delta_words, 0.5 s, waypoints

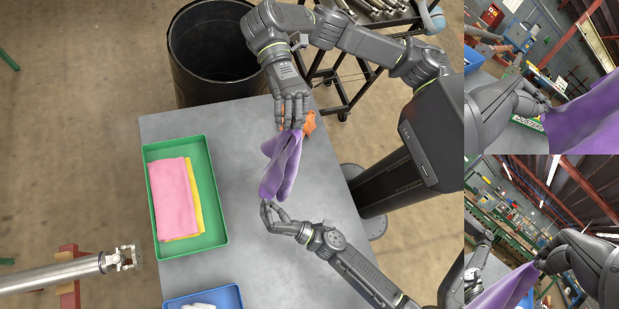R 152 492 261, 20 75 -63, 22 -66 -72, 0, tips 12 33 104, 17 43 106, 4 39 105, -11 38 102, -24 40 91. L 139 797 177, -47 5 88, 88 6 46, 0, tips 12 -36 105, 20 -41 105, 2 -40 106, -11 -38 102, -24 -40 92. Base. Camera 1809, 5 93 37, 100 -6 0

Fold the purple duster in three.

R left 5 down 29 away 47 tipaway 4 cw 8 tipleft 1t503516493i500489495m501496498 L right 2 up 46 near 48 tipnear 15 cw 7 tipleft 6t503482493i497510496m502506497r500500500l500500500 B500500500
